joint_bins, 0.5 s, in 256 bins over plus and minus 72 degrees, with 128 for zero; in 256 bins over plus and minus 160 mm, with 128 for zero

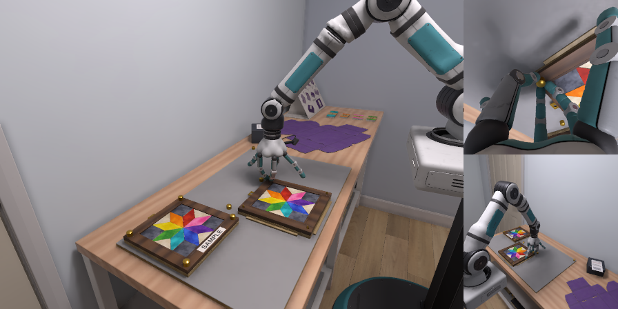R joints -11 38 104 0 38 -75, 582 98 52, 0 0 -100, 8 100 0, 14, tips 0 -16 147, 108 -35 133, 9 12 147, -8 11 147, -105 -34 136. Torso joints 693. Base. Camera 296 937 520, 43 -81 -40, -89 -46 -3

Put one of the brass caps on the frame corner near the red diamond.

128 128 128 128 128 128 26 128 125 129 128 128 128 130 130 129 126 131 129 130 129 131 128 128 128 128
